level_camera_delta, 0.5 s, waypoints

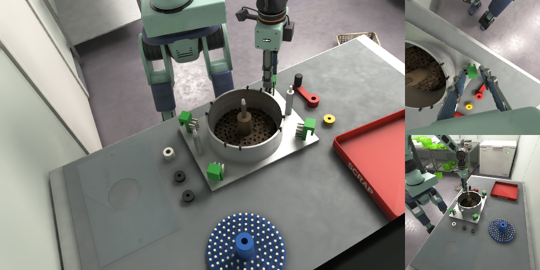R 98 634 662, 0 100 0, 35 -1 94, 42. Base. Camera 1578, -12 80 59, 99 14 0

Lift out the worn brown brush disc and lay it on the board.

R470426450497531495510 B500499500
